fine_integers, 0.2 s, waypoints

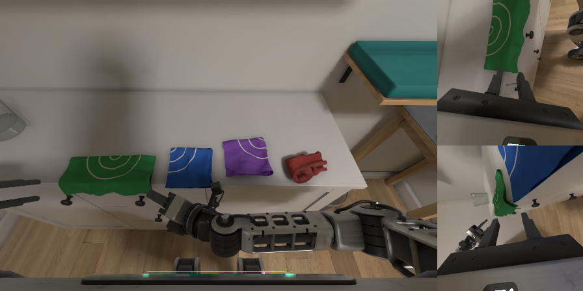R 274 154 823, 47 80 -37, -2 -41 -91, 48. L 281 460 860, 48 -43 -76, -84 2 -54, 30. Base. Head 0 54. Camera 113 0 1286, 58 0 -81, 0 -100 0
27354,15387,82342,-19529,3329,-4687,4791,28099,46039,85962,-18627,21758,-10465,2994,0,0,0,2,9485

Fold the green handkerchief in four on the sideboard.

27649,15566,81387,-19291,2157,-5508,4791,28100,46037,85948,-18628,21759,-10463,2994,-2,0,0,8,9478
